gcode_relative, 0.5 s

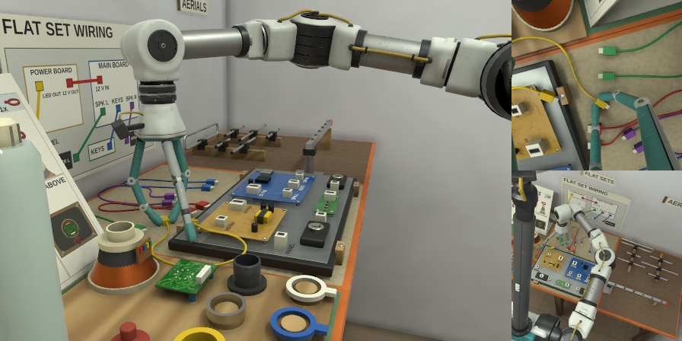R 687 98 754, -2 3 -100, 73 -68 -3, 94, tips 0 -138 177, 10 3 201, -11 3 200. Base. Camera 321 669 1042, 32 -90 -29, -94 -33 1

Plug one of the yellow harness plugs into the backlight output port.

G91 G1 X-3.2 Y0.8 Z32.5 A5.3 B0.7 C-4.0 S79.1
